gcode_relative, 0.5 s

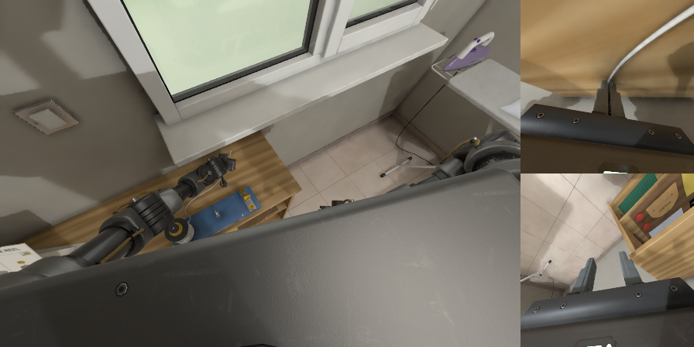R 240 -309 113, 31 -2 -95, 30 95 8, 40. L 617 25 17, 60 -23 -77, 36 93 0, 1. Base. Camera 109 -15 848, 43 -10 -90, -24 -97 0

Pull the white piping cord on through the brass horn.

T1 G91 G1 X12.6 Y80.0 Z-12.2 A-1.9 B4.1 C32.3 S40.2
T2 G91 G1 X-69.3 Y24.8 Z36.5 A4.8 B-1.7 C-7.0 S0.0
